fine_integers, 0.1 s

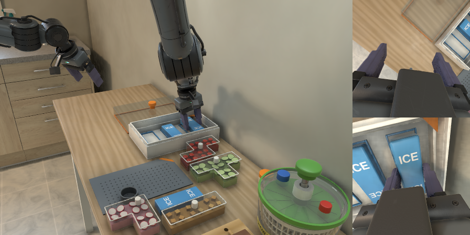R 499 -96 41, 16 -10 -98, 85 -49 19, 46. L 289 220 225, 50 0 -87, 0 -100 0, 94. Base. Camera -393 -587 575, 76 48 -45, 54 -84 0
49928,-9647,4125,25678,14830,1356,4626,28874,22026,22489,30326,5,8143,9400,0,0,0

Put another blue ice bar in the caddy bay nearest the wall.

49943,-9547,3681,25682,14856,1344,3674,28887,22030,22494,30326,5,8145,9400,-2,-3,2
